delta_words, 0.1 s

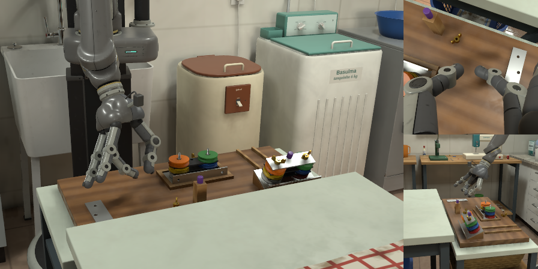R -130 537 1128, 38 83 -42, -75 1 -66, 18, tips 0 -24 175, 30 117 163, 0 17 175, -30 119 162. Camera 1439, 1 37 93, 100 -3 0

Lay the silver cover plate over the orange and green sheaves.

R left 41 down 7 near 39 tipnear 1 cw 7 open 9t500499501i500507493m500507503r500505496
